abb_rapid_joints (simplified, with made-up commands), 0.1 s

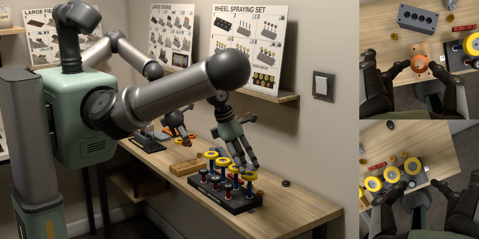R joints 133 56 -124 133 -79 1 -85, 460 -304 179, 27 -12 -96, -38 -92 1, 49, tips 0 -34 145, 23 102 130, 0 33 147, -23 98 133. L joints 114 26 -114 124 -63 -13 -103, 506 64 126, 39 -12 -91, -31 -95 -1, 38, tips 0 30 145, 23 -91 138, 0 -26 147, -23 -92 137. Torso joints 680. Base. Camera -371 -1229 718, 52 80 -31, 83 -56 -5
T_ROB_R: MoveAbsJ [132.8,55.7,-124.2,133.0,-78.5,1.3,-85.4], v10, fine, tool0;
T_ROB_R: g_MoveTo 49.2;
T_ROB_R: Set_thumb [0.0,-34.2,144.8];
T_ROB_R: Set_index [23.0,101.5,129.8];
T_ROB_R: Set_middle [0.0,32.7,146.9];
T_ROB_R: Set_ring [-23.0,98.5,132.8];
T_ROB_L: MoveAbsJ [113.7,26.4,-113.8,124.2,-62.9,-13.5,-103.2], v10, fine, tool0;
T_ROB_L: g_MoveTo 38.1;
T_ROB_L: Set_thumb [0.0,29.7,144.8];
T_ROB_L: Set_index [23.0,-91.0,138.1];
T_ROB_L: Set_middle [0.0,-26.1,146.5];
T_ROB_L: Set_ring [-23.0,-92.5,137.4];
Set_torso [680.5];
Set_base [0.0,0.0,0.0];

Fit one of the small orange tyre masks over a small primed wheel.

T_ROB_R: MoveAbsJ [132.7,56.7,-124.7,132.2,-78.8,0.8,-87.2], v80, fine, tool0;
T_ROB_R: g_MoveTo 49.3;
T_ROB_R: Set_thumb [0.0,-34.3,144.9];
T_ROB_R: Set_index [23.0,102.7,128.9];
T_ROB_R: Set_middle [0.0,32.6,146.8];
T_ROB_R: Set_ring [-23.0,103.2,128.6];
T_ROB_L: MoveAbsJ [115.2,18.1,-110.3,122.7,-65.8,-10.7,-94.6], v400, fine, tool0;
T_ROB_L: g_MoveTo 23.2;
T_ROB_L: Set_thumb [0.0,26.2,144.2];
T_ROB_L: Set_index [23.0,-91.4,137.6];
T_ROB_L: Set_middle [0.0,-22.1,145.7];
T_ROB_L: Set_ring [-23.0,-92.9,137.1];
Set_base [-0.1,0.0,0.0];
